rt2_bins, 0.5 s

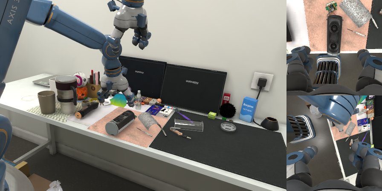R 476 -218 390, 24 20 -95, 94 -31 17, 70, tips 0 -47 115, 15 46 116, -15 45 116. L 571 -121 157, 24 1 -97, 4 -100 0, 100, tips 0 62 116, 16 -60 117, -15 -60 118. Camera -92 -522 473, 86 37 -36, 42 -91 5

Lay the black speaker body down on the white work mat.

0 128 128 128 128 128 128 100 128 128 128 128 128 128 128 128 128 126 128 133 128 128 128 31 128 128 128 128 128 128 128 128 128
